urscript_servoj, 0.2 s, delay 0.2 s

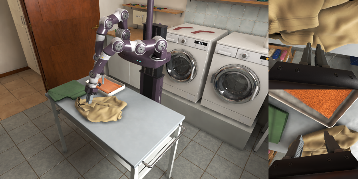R joints 5 4 88 71 37 12 -80, 369 -188 934, 13 11 -99, -64 77 0, 60. L joints -32 94 -27 79 -38 19 66, 566 -76 894, 37 0 -93, 0 100 0, 15. Torso joints 865. Base. Camera 1199 920 1727, -64 -55 -54, -66 75 2
servoj([0.0848, 0.0750, 1.5399, 1.2397, 0.6425, 0.2061, -1.4034]) # right
rq_move(92) # right
servoj([-0.5605, 1.6406, -0.4771, 1.3856, -0.6558, 0.3329, 1.1534]) # left
rq_move(214) # left
set_torso([0.865])
set_base([0.000, 0.000, 0.0000])

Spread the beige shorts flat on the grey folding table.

servoj([-0.5405, 1.7067, -0.4512, 1.1868, -0.5486, 0.4016, 1.0153]) # left
rq_move(133) # left
